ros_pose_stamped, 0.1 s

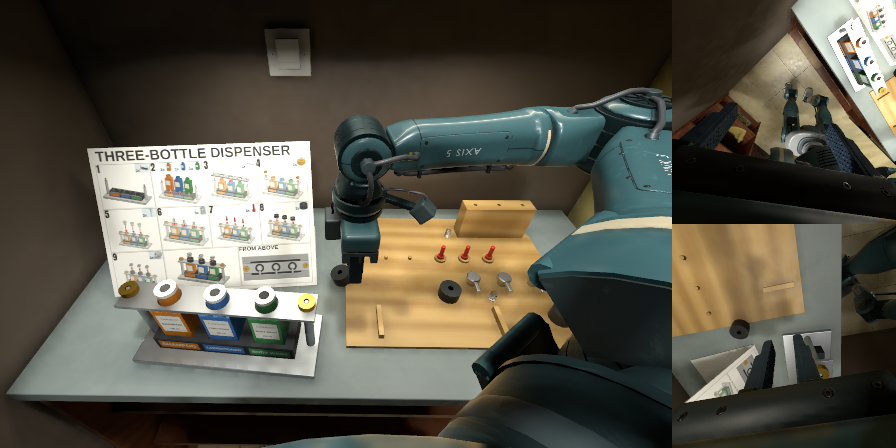R 349 -261 169, 1 0 -100, -83 55 0, 24. L 331 253 542, 0 0 -100, 0 -100 0, 110. Base. Head -35 41. Camera 98 -49 550, 61 -43 -66, -58 -82 0
right_pose: {position: {x: 0.3493, y: -0.2609, z: 0.1687}, orientation: {x: -0.473, y: 0.881, z: 0.000, w: 0.004}}
right_gripper: {position: 0.0238}
left_pose: {position: {x: 0.3310, y: 0.2530, z: 0.5421}, orientation: {x: 1.000, y: 0.000, z: 0.000, w: 0.001}}
left_gripper: {position: 0.1100}
base: {forward: 0.0000, left: 0.0000, turn_left: 0.000}
head: {pan: -0.614, tilt: 0.721}

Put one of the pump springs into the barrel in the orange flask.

right_pose: {position: {x: 0.3254, y: -0.3232, z: 0.1539}, orientation: {x: -0.530, y: 0.848, z: 0.000, w: 0.001}}
left_pose: {position: {x: 0.3310, y: 0.2531, z: 0.5421}, orientation: {x: 1.000, y: 0.000, z: 0.000, w: 0.000}}
base: {forward: -0.0002, left: -0.0001, turn_left: 0.000}
head: {pan: -0.611, tilt: 0.720}
